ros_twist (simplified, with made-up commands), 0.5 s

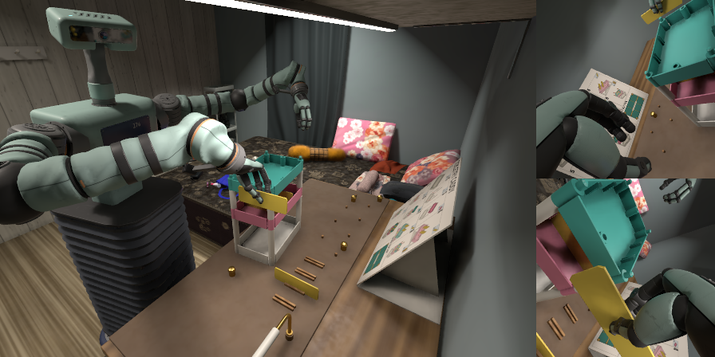R 596 -132 1074, 34 -1 -94, 21 98 6, 0, tips 13 36 104, 18 44 105, 5 45 105. L 590 305 1127, 5 -7 -100, -58 81 -9, 30, tips 13 -18 104, 18 -61 105, 3 -61 105. Base. Camera 786 -606 1374, -31 84 -44, 94 33 -2

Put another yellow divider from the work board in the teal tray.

right_twist: {linear: {x: -0.096, y: 0.178, z: 0.103}, angular: {x: 0.07, y: 0.00, z: 0.08}}
right_gripper: {position: 0.000}
right_thumb: {thumb_x: 0.000, thumb_y: 0.000, thumb_z: 0.000}
right_index: {index_x: 0.000, index_y: 0.000, index_z: 0.000}
right_middle: {middle_x: 0.000, middle_y: 0.000, middle_z: 0.000}
left_twist: {linear: {x: 0.000, y: 0.000, z: 0.000}, angular: {x: 0.00, y: 0.00, z: 0.00}}
left_gripper: {position: 0.030}
left_thumb: {thumb_x: 0.000, thumb_y: 0.000, thumb_z: 0.000}
left_index: {index_x: 0.000, index_y: 0.000, index_z: 0.000}
left_middle: {middle_x: 0.000, middle_y: 0.000, middle_z: 0.000}
cmd_vel: {linear: {x: 0.000, y: 0.000}, angular: {z: 0.000}}
